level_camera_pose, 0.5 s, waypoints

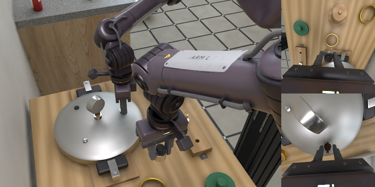R -60 692 646, 0 100 0, -11 0 99, 31. L 47 597 398, 0 100 0, -93 0 -37, 33. Base. Camera 779, 0 70 71, 100 0 0
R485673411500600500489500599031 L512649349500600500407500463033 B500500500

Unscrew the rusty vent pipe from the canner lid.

R485673411500600500492500600000 L512649349500600500407500463000
